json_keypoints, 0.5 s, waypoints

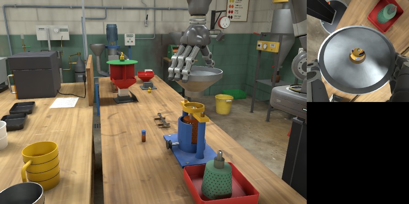R 510 -124 313, 0 0 -100, 91 42 0, 152, tips 0 -110 163, 30 102 170, 0 106 168, -30 101 170. Camera 982 648 486, -35 -89 -30, -93 37 0
{"arm": {"points": [510.3, -123.4, 432.9, 431.6, -159.6, 313.3, 588.3, -87.9, 312.5], "thumb": [0.0, -110.4, 163.4], "index": [30.3, 102.2, 170.3], "middle": [0.0, 105.6, 167.5], "ring": [-30.3, 101.4, 170.5]}}

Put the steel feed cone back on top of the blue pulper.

{"arm": {"points": [513.8, -116.7, 405.6, 436.0, -153.2, 285.5, 591.5, -79.1, 285.8], "thumb": [0.0, -95.9, 171.6], "index": [30.3, 96.2, 173.3], "middle": [0.0, 97.0, 172.1], "ring": [-30.3, 91.5, 175.2]}}
